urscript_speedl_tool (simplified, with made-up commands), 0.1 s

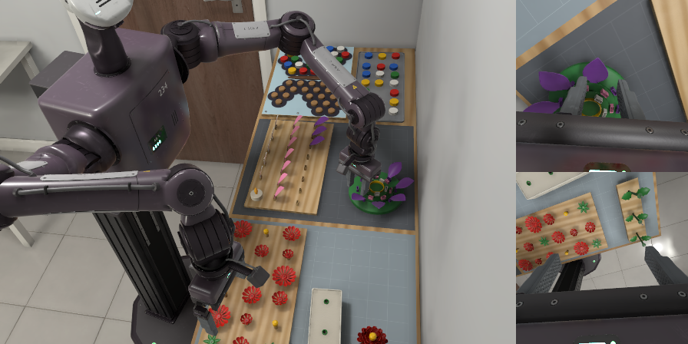R -148 814 443, 0 100 0, -40 0 -91, 110. L 167 1105 940, -3 100 -1, -68 -2 73, 39. Base. Camera 1191, -8 73 68, 99 11 0

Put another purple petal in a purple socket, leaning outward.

right: speedl(in_tool([0.000, 0.000, 0.000, 0.00, 0.00, 0.00]), a=5)
right: rq_move(0)
left: speedl(in_tool([-0.091, 0.156, 0.001, 0.01, 0.03, -1.54]), a=5)
left: rq_move(165)
set_base([0.000, 0.000, 0.00])
